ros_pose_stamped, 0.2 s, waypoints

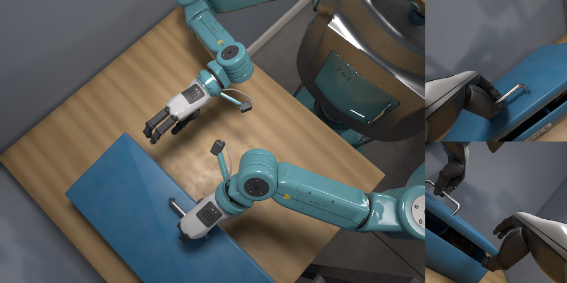R 571 -240 1007, 66 -10 -74, 73 -13 67, 57, tips 14 11 124, 22 83 126, 4 83 125. L 668 -57 1006, 14 -11 -98, -99 2 -14, 0, tips 16 -40 123, 21 -54 125, 5 -53 124. Base. Camera 682 9 1773, -22 -20 -96, -69 72 1
right_pose: {position: {x: 0.5708, y: -0.2400, z: 1.0066}, orientation: {x: 0.713, y: 0.603, z: 0.235, w: 0.271}}
right_gripper: {position: 0.0574}
right_thumb: {thumb_x: 0.0145, thumb_y: 0.0109, thumb_z: 0.1243}
right_index: {index_x: 0.0215, index_y: 0.0835, index_z: 0.1258}
right_middle: {middle_x: 0.0037, middle_y: 0.0831, middle_z: 0.1255}
left_pose: {position: {x: 0.6677, y: -0.0567, z: 1.0056}, orientation: {x: -0.695, y: 0.714, z: -0.088, w: 0.012}}
left_gripper: {position: 0.0000}
left_thumb: {thumb_x: 0.0160, thumb_y: -0.0395, thumb_z: 0.1232}
left_index: {index_x: 0.0210, index_y: -0.0539, index_z: 0.1248}
left_middle: {middle_x: 0.0048, middle_y: -0.0530, middle_z: 0.1242}
base: {forward: 0.0000, left: 0.0000, turn_left: 0.000}

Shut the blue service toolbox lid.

right_pose: {position: {x: 0.5702, y: -0.2401, z: 1.0068}, orientation: {x: 0.712, y: 0.603, z: 0.235, w: 0.271}}
right_gripper: {position: 0.0573}
right_thumb: {thumb_x: 0.0146, thumb_y: 0.0106, thumb_z: 0.1243}
right_index: {index_x: 0.0215, index_y: 0.0836, index_z: 0.1258}
right_middle: {middle_x: 0.0037, middle_y: 0.0833, middle_z: 0.1255}
left_pose: {position: {x: 0.6635, y: -0.0566, z: 1.0016}, orientation: {x: -0.694, y: 0.714, z: -0.090, w: 0.013}}
left_thumb: {thumb_x: 0.0188, thumb_y: -0.0544, thumb_z: 0.1173}
left_index: {index_x: 0.0199, index_y: -0.0395, index_z: 0.1183}
left_middle: {middle_x: 0.0049, middle_y: -0.0488, middle_z: 0.1221}
